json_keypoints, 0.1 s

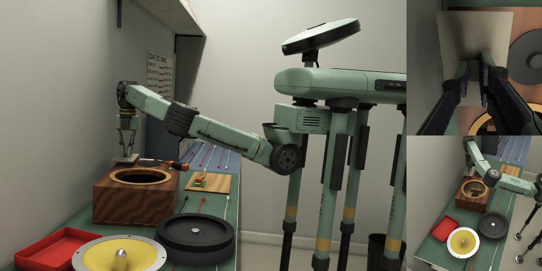R 764 -255 170, 0 0 -100, -100 10 0, 13. Base. Camera 618 1108 462, -11 -98 -15, -99 10 7
{"arm": {"points": [763.2, -254.7, 289.5, 780.0, -256.6, 169.6, 747.2, -253.5, 169.5]}, "base": [0.0, 0.0, 0.000]}

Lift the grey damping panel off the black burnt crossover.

{"arm": {"points": [763.7, -253.2, 274.3, 777.9, -255.3, 154.4, 751.1, -252.8, 154.3]}}
